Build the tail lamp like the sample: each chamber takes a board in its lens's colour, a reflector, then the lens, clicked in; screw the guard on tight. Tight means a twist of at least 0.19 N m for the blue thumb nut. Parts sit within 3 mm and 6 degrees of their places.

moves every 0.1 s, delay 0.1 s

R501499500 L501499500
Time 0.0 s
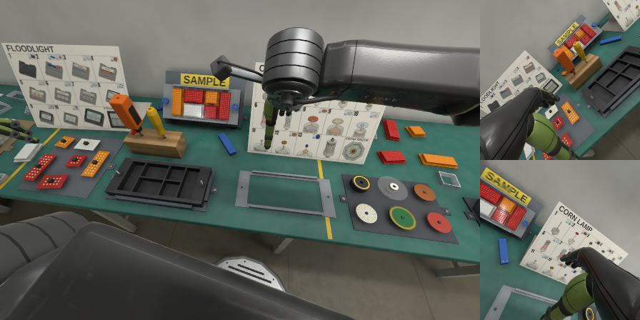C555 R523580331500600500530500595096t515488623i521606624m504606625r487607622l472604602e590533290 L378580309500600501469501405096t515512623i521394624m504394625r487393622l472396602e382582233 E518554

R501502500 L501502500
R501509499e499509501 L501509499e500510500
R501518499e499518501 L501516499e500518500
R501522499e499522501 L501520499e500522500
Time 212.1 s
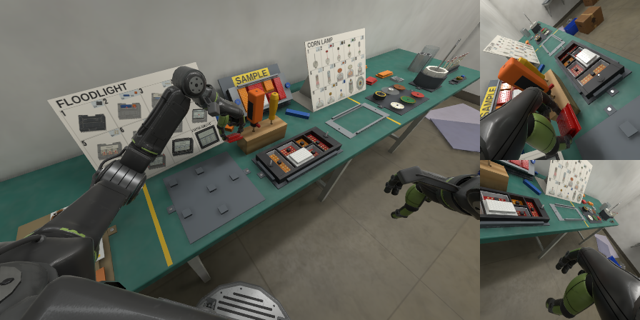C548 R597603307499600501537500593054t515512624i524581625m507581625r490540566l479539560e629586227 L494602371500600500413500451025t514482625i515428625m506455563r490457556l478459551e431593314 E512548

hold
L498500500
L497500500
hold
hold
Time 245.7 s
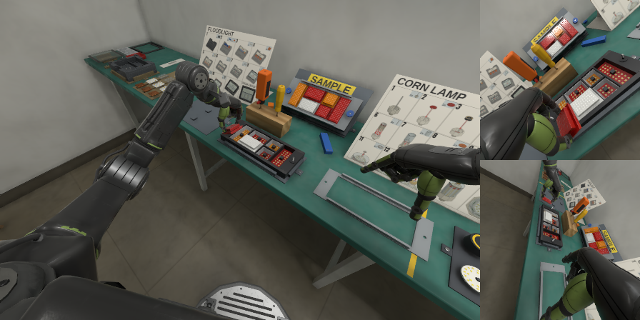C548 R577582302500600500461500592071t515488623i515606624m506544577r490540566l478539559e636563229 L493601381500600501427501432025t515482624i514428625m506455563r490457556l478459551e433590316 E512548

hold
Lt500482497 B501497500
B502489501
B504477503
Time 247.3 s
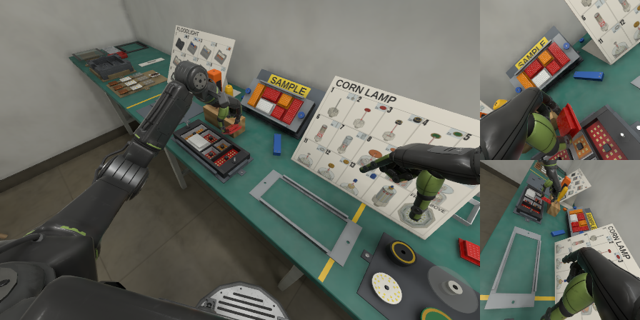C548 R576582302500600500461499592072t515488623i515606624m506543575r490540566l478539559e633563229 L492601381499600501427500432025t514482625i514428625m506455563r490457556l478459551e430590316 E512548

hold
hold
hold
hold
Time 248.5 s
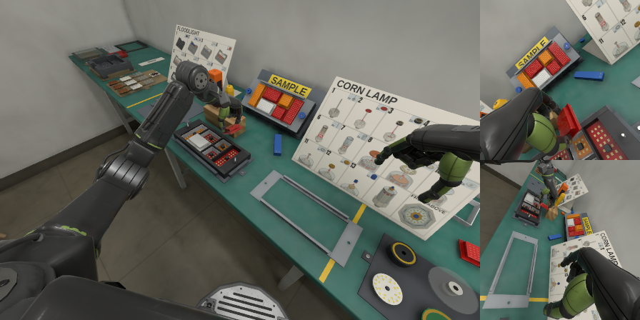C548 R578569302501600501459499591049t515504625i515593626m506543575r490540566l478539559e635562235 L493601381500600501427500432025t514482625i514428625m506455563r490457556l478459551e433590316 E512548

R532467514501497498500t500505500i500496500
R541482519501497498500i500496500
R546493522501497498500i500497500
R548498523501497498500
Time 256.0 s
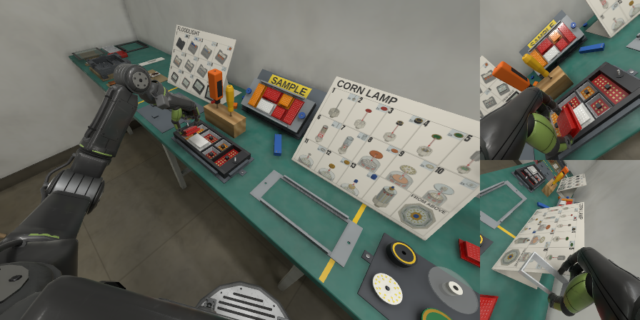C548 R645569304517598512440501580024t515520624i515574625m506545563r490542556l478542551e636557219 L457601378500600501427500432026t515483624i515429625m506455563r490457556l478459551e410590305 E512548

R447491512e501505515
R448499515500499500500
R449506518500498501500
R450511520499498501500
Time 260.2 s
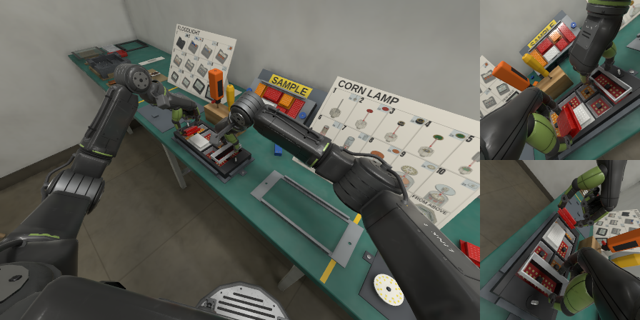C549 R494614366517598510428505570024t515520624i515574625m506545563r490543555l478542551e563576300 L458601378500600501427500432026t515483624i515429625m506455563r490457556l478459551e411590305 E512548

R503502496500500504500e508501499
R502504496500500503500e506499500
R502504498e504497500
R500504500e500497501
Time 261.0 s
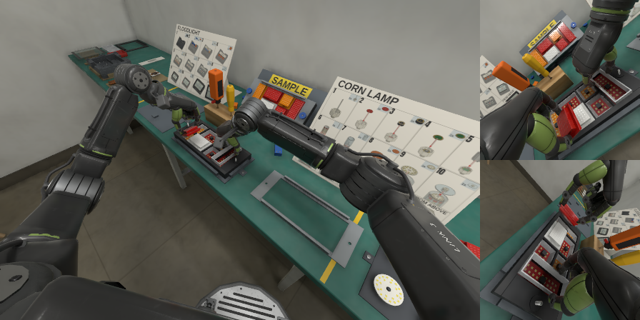C549 R494618366513599510428502570024t515520624i515574625m506545563r490543555l478542551e566575300 L458601378500600501427500432026t515483624i515429625m506455563r490457556l478459551e411591305 E512548

R501502502502500501500e501498500
R501502499504500502500
R502502497504500502500
R502501497503500501500
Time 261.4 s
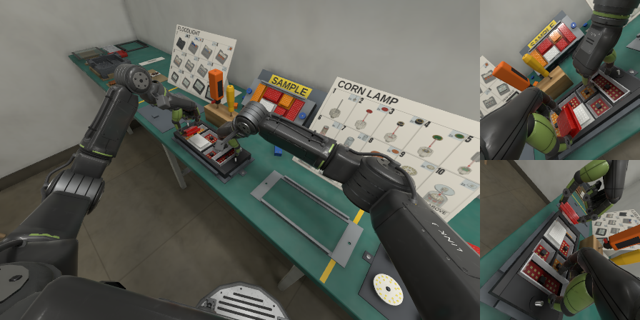C548 R494619367511598514428498569025t515519624i515573625m506545563r490543555l478542551e567575300 L458601378500600501427500432026t515483624i515429625m506455563r490457556l478459551e411591305 E512548

R500499500499500500500
R500499501498500499500
hold
R501499499
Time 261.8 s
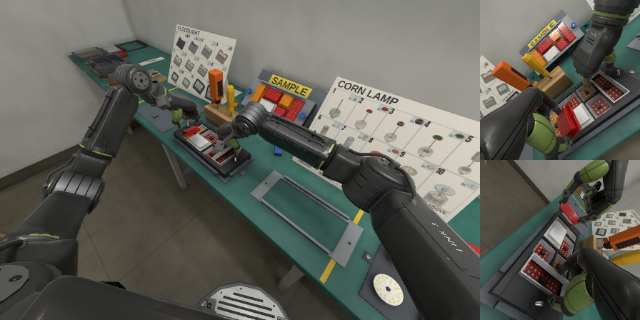C549 R494619367511599513428499570025t515519624i515573625m506545563r490543555l478542551e567575300 L458601378500600501427500432026t515483624i515429625m506455563r490457556l478459551e411591305 E512548

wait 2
R501500499
R502500498
R503501497501500501500
hold
R501499499500500500500
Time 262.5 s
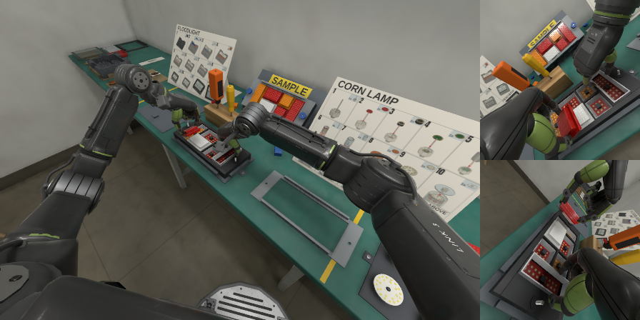C549 R494619367511598514428498570024t514520624i515573625m506545563r490543555l478542551e568575300 L458601378500600501427500432026t515483624i515429625m506455563r490457556l478459551e411591305 E512548

R500499500499500499500
hold
hold
hold
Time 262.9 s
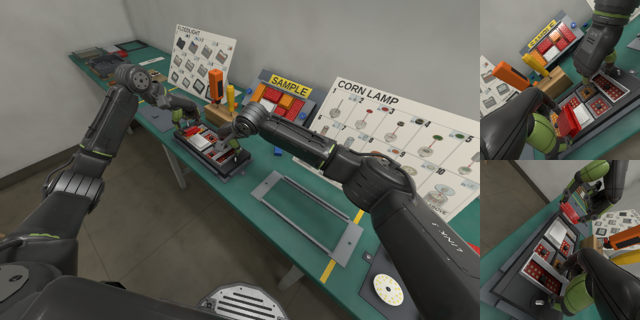C549 R494619367512598513428499570024t514520624i515574625m506545563r490543555l478542551e568575300 L458601378500600501427500432026t515483624i515429625m506455563r490457556l478459551e411591305 E512548

hold
Rt501509499i501491499
Rt500503500i500497500
Rt500499500i500501500
R501500499t500497500i500503500
Rt500495500i500505500
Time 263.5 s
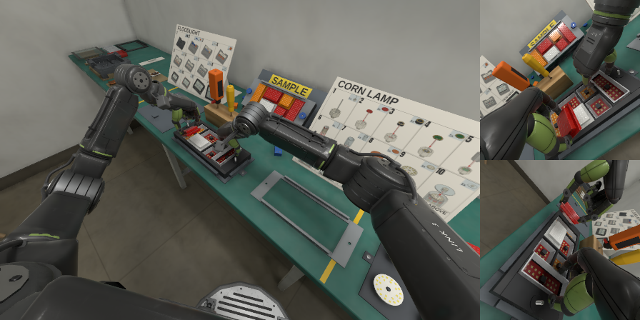C549 R494619367512598513428499570026t514519624i515575626m506545563r490543555l478542551e568575300 L458601378500600501427500432026t515483624i515429625m506455563r490457556l478459551e411591305 E512548

Rt500492500i500507500m500499505r500499502l500499501
Rt500492500i500505500m500499506r500498506l500498505
Rt501492501i500502500m500500506r500499504l500499504
R501499499m500500506r500499506l500500504
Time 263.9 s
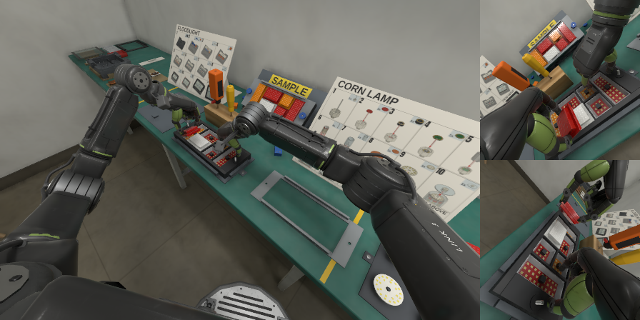C549 R494619367512598513428499570036t514512624i515582626m506544568r490541559l478540554e567575300 L458601378500600501427500432026t515483624i515429625m506455563r490457556l478459551e411591305 E512548

R501495499m500499505r500499505l501499504
R501491499m500499504r500499505l501499504
R500485499t500502500r500500502
R500482499t500503500r500500501
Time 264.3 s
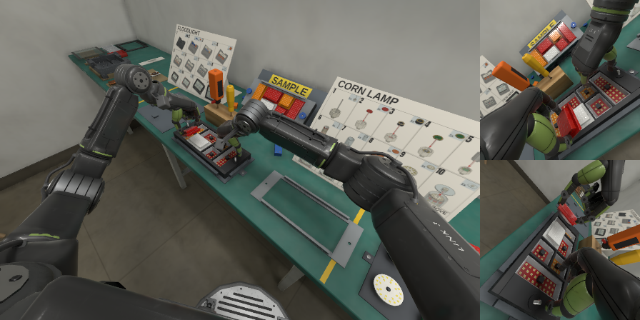C549 R494617367512599513428500570039t515508625i515582626m506543574r490540565l479539559e568574300 L458601378500600501427500432026t515483624i515429625m506455563r490457556l478459551e411591305 E512548

R500486498t500503500
R501493498
R501498499
hold
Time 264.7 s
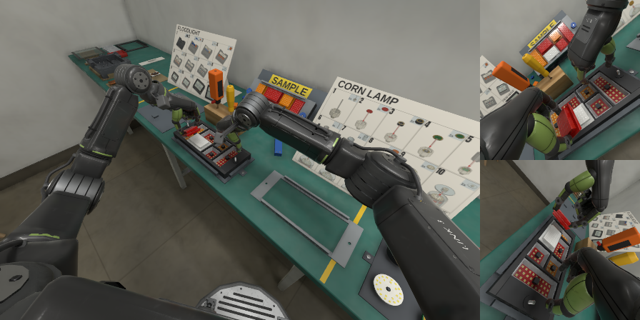C549 R494613367512598513428499570037t515511625i515582626m506543574r490540566l479539559e568572300 L458601378500600501427500432026t515483624i515429625m506455563r490457556l478459551e411591305 E512548

R500498499t500495500i500506500 Lt500485497i502514497
R500487498 Lt501481496i503517496
R501472498 L502499498i503518496
R501457498501501499500 L508500493504500504500
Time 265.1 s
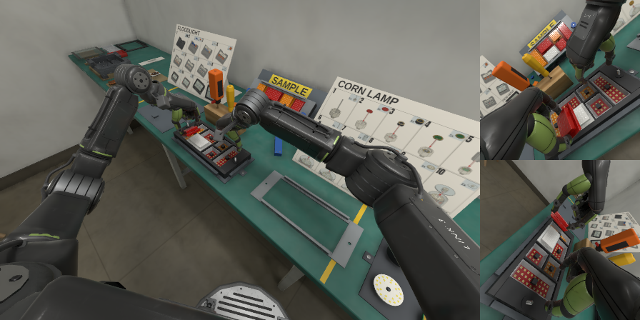C549 R494609367511599513428499570043t515507625i515587626m506543574r490540566l479539559e568571300 L458601378500600501427500432025t514482624i515428625m506455563r490457556l478459551e411591305 E512548

R501449498e496466506 L515503488508499509500
R500444498e497455505 L519504485510498511500
R501443499501501499500e498449501 L521505484511499512500
R501444498e496449498 L522505484511499512500
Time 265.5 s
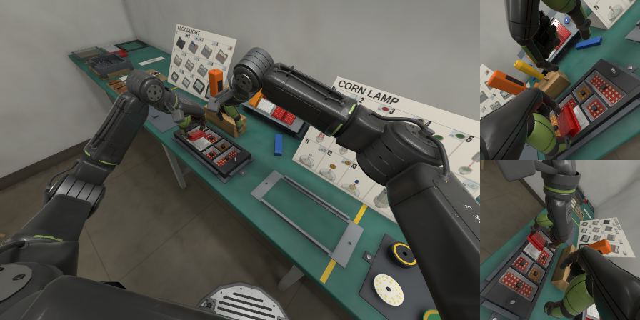C549 R494587367513598514429499570044t515506625i515587626m506543574r490540566l479539559e567557302 L463602373487598512428499431025t514482624i515428625m506455563r490457556l478459551e411593303 E512548

R502444498501501499500e492459497 L522505484511499512500
R509447495 L521507484511499512500
R520453491501500499500 L521509484510499512500
R535466488 L517509487509499510500
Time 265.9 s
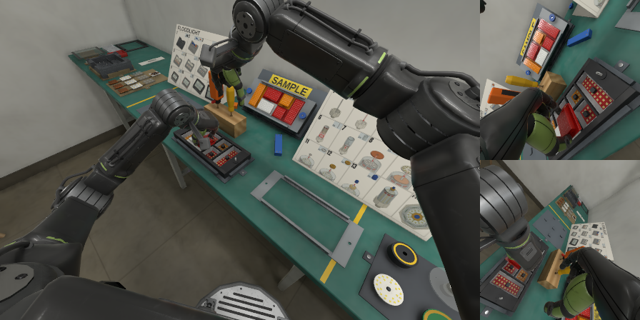C549 R497565366515598515430500571044t515506625i515587626m506543574r490540566l479539559e566539301 L472606368469591527429497429025t514482624i515428625m506455563r490457556l478459551e414596303 E512548

R546482484501501499500 L513510491507499508500
R552493482 L507507495504500505500
R553498481500501499500e548504484 Lt503482497
R552500481500501499500
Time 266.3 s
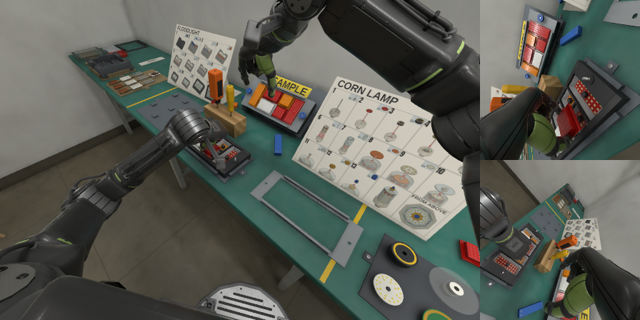C549 R516557360516597517431499572044t515506625i515588626m506543574r490540566l479539559e582537297 L476609365460585535430496428025t514482624i515428625m506455563r490457556l478459551e416599303 E512548

R552500481
R553500481501500499500
R553500482501501499500
R554500481500501498500e537505471
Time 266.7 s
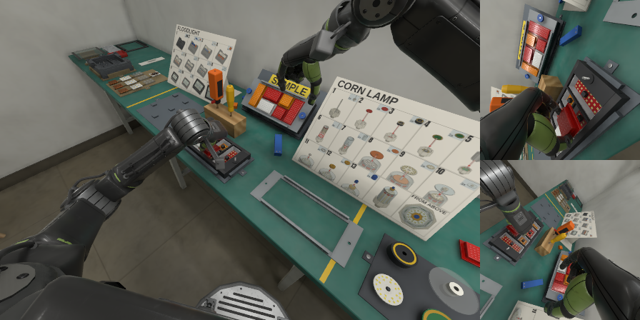C549 R539558352517597518431499573044t515506625i515588626m506543574r490540566l479539559e601540288 L475609365460585535430496429025t515482624i515428625m506455563r490457556l478459551e416599303 E512548

R553500481
R551499482500501499500
R552499482501501499500
R552499482
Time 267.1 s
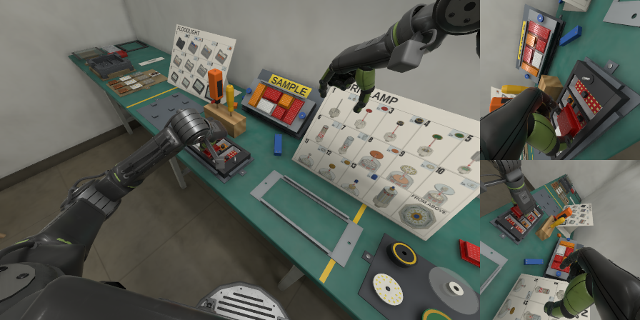C548 R562558345520596518432500574044t515506625i515588626m506543574r490540566l479539559e617543275 L475609365460585535430496429025t515482624i515428625m506455563r490457556l478459551e416599303 E512548

R552499481501501499500
R551499481
R551499482500501499500e518505465
R552499482500501498500e515503466
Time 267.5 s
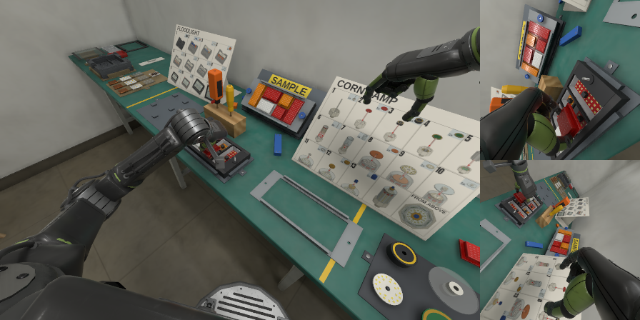C548 R584558337521596520433499574044t515506625i515588626m506543574r490540566l479539559e627547260 L475609365460585535430496429025t515482624i515428625m506455563r490457556l478459551e416599303 E512548

R551499482501501498500e513503465
R551499482
R551499482501500499500
R551499482501501499500
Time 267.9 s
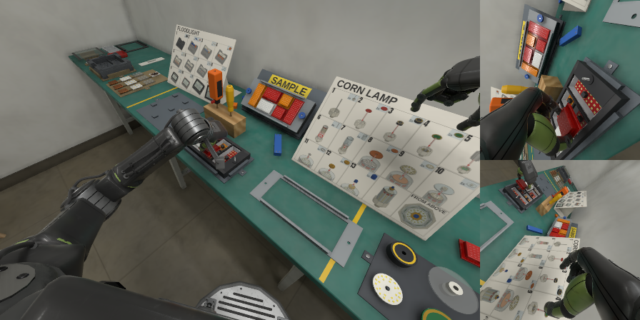C548 R607558330523595520434500575044t515506625i515588626m506543574r490540566l479539559e633549245 L475609365460585535430496428025t515482624i515428625m506455563r490457556l478459551e416599303 E512548

R551499482 L499499499
R551499481501501499500
R550499481501501498500
R550499482
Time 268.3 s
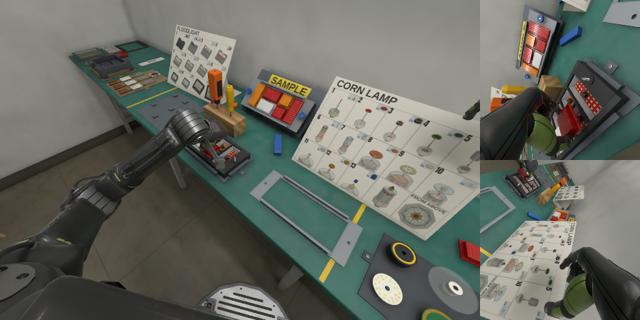C548 R630558322524595522435499576044t515506625i515588626m506543574r490540566l479539559e635551234 L475609365460585535430496429025t515482624i515428625m506455563r490457556l478459551e416599303 E512548

R551499482501501498500
R551499482
R550499482
R550498482501501498500e500493503
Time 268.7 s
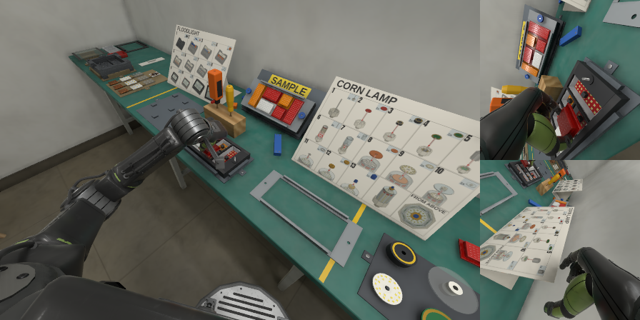C548 R653558315526594522436500576044t515506625i515588626m506543574r490540566l479539559e636551229 L475609365460585535430496429025t515482624i515428625m506455563r490457556l478459551e416599303 E512548

R550498483
R551498482501501498500
R550501482501501498500
R545511484501501498500
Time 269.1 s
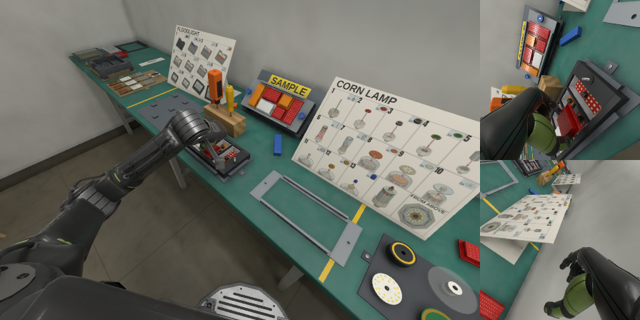C548 R676559307527593523436499577044t515506625i515588626m506543574r490540566l479539559e635548233 L475609365460585535430496429025t515482624i515428625m506455563r490457556l478459551e415599303 E512548

R540523486
R526537491500501498500
R512548495500502497500
R504552497
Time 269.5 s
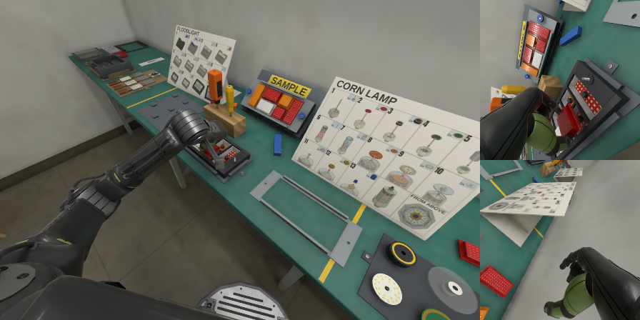C548 R690571302529593524437500578044t515506625i515588626m506543574r490540566l479539559e634546239 L475610365460585535430496428025t515482624i515428625m506455563r490457556l478459551e415599303 E512548

R500553499501501499500
R498553500502501499500e503516478
R498554500
R498553500501501499500
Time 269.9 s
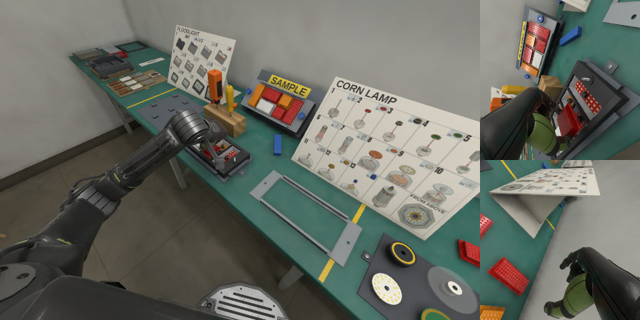C548 R691595302531592524438500579044t515506625i515588626m506543574r490540566l479539559e636557229 L475609365460585535430496429025t515482624i515428625m506455563r490457556l478459551e415599303 E512548

R499551500
R499541499
R498530499
R499515499
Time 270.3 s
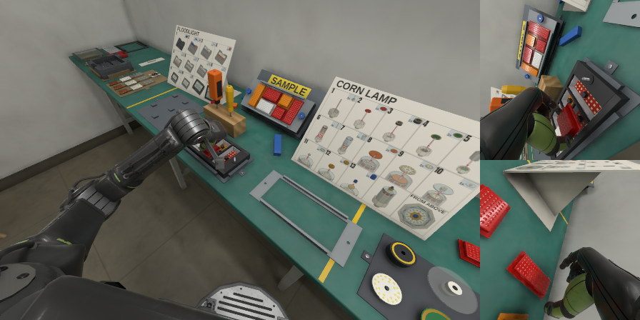C548 R691616302532592524439500579044t515506625i515588626m506543574r490540566l479539559e635563227 L475610365460585535430496428025t515482624i515428625m506455563r490457556l478459551e415599303 E512548

R498504500
hold
hold
R499498499
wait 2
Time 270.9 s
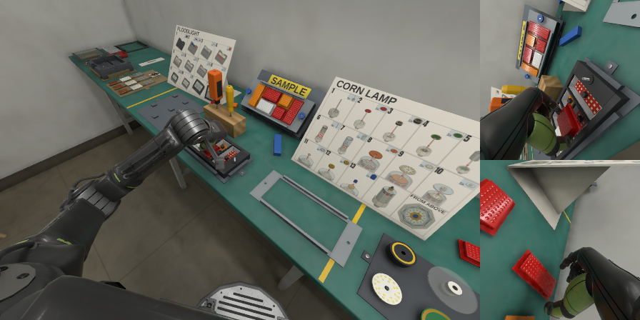C548 R691619302532592525439500579044t515506625i515588626m506543574r490540566l479539559e635564228 L475609365460585535430496428025t515482624i515428625m506455563r490457556l478459551e415599303 E512548

R497498500 L498500500
hold
L498500500500499500500
hold
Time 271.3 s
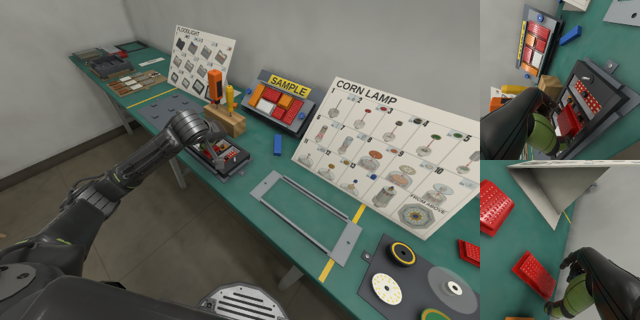C548 R690619302532592525439500579044t515506625i515588626m506543574r490540566l479539559e635564227 L475610366460585535430496428025t515482624i515428625m506455563r490457556l478459551e415599303 E512548

R499498499 L499499499
L499499499
L499501501501501500500
L499503502501501499500
L499504502
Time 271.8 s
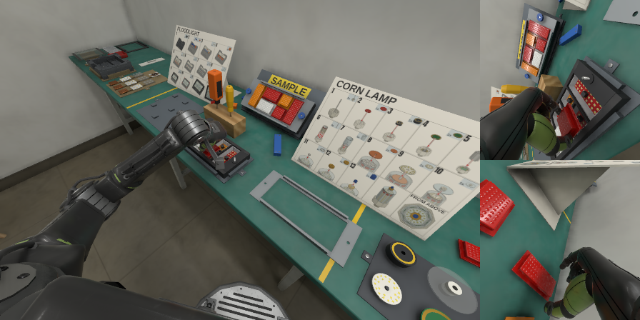C548 R690619302532592525439500579044t515506625i515588626m506543574r490540566l479539559e635564227 L475610366460585535430497428025t515482624i515428625m506455563r490457556l478459551e415599303 E512548

L499504502501501499500
L499504501
L499505500
L499505500
